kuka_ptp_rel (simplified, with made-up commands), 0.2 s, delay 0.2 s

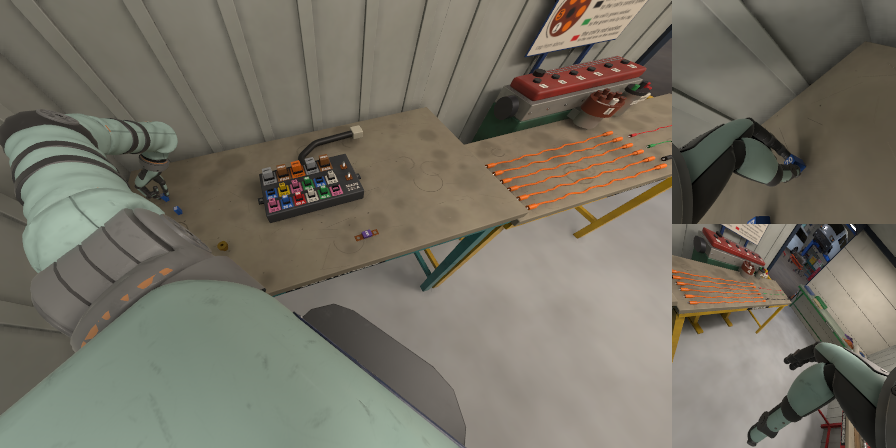R joints 54 132 -43 120 -100 70 -154, 356 -471 359, 0 0 -100, 91 -42 0, 81, tips 13 -10 103, 18 89 104, 3 90 105. L joints 9 94 -54 57 117 -88 156, 131 775 26, 0 0 -100, 93 -36 0, 2, tips 13 -30 105, 13 -52 105, 6 -37 62. Torso joints 319. Base. Camera 77 43 556, 43 33 -84, 57 -82 -3

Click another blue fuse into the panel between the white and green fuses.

R: PTP_REL {A1 0.03, A2 0.02, A3 -0.07, A4 -0.01, A5 0.04, A6 -0.05, A7 -0.03}
L: PTP_REL {A1 -0.65, A2 2.46, A3 0.26, A4 2.20, A5 1.32, A6 -0.36, A7 0.09}
L: GRIP(0.0)
L: SET_thumb({thumb_x 0.1, thumb_y -1.2, thumb_z -0.3})
L: SET_index({index_x 0.1, index_y 1.1, index_z -0.3})
L: SET_middle({middle_x 0.0, middle_y -0.1, middle_z -1.7})
